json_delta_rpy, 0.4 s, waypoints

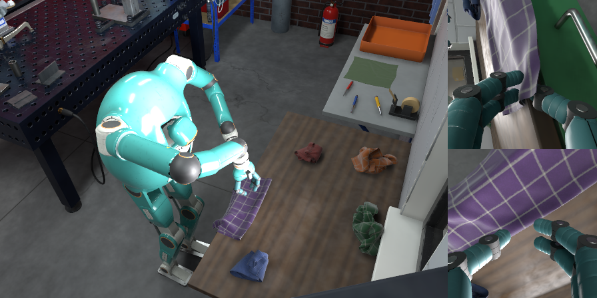R 432 -18 878, 17 5 -98, 50 86 13, 25, tips 0 -22 145, 12 21 147, -12 21 147. L 358 123 791, 64 -64 -42, -30 30 -91, 0, tips 0 9 144, 12 -6 146, -12 -9 146. Base. Camera 806 -933 2078, -33 63 -70, 91 42 -4

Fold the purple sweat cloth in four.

{"right": {"position": {"x": 10.9, "y": 40.9, "z": -9.8}, "rotation": {"roll": 0.5, "pitch": 3.3, "yaw": -17.7}, "thumb": {"thumb_x": 0.0, "thumb_y": -0.8, "thumb_z": -0.1}, "index": {"index_x": 0.0, "index_y": 0.6, "index_z": -0.4}, "middle": {"middle_x": 0.0, "middle_y": -0.1, "middle_z": 0.0}}, "left": {"position": {"x": -0.2, "y": 0.1, "z": 0.2}, "thumb": {"thumb_x": 0.0, "thumb_y": -19.1, "thumb_z": -10.2}, "index": {"index_x": 0.0, "index_y": 16.4, "index_z": -8.1}, "middle": {"middle_x": 0.0, "middle_y": 17.0, "middle_z": -8.0}}}
